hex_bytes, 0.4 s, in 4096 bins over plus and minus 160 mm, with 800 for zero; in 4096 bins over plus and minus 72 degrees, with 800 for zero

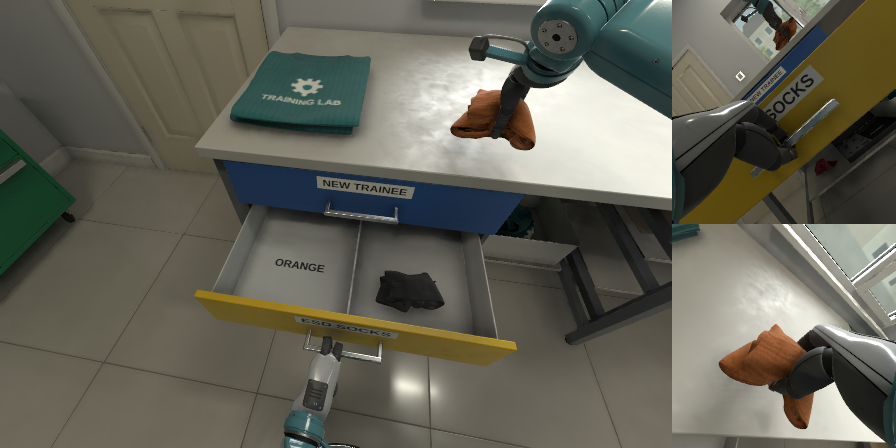R 292 285 447, 0 100 0, 50 0 87, 5, tips 14 31 125, 24 50 126, 5 51 126. L -3 605 149, 16 71 68, -17 70 -69, 0, tips 17 -39 124, 21 -50 124, 4 -44 123. Base. Head 0 52. Camera 1146, 0 79 62, 100 0 0

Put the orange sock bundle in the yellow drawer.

802802565800800800FFF800800800800800800800800800800800800800800800FFF8008008008008008008027EC802800800800800800
